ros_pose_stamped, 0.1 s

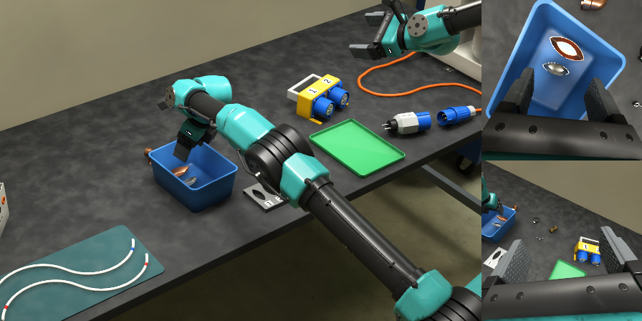R 632 -272 411, 94 18 -30, 30 -87 39, 94. L 875 79 123, 33 10 -94, 30 -95 0, 70. Camera -374 1176 1309, 56 -58 -59, -70 -71 3
right_pose: {position: {x: 0.6323, y: -0.2720, z: 0.4113}, orientation: {x: 0.770, y: 0.243, z: 0.586, w: 0.067}}
right_gripper: {position: 0.0940}
left_pose: {position: {x: 0.8750, y: 0.0794, z: 0.1232}, orientation: {x: -0.973, y: -0.151, z: -0.172, w: 0.026}}
left_gripper: {position: 0.0700}

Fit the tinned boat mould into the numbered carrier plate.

right_pose: {position: {x: 0.6324, y: -0.2720, z: 0.4113}, orientation: {x: 0.770, y: 0.243, z: 0.586, w: 0.067}}
left_pose: {position: {x: 0.8835, y: 0.0857, z: 0.0925}, orientation: {x: -0.979, y: -0.096, z: -0.181, w: 0.019}}
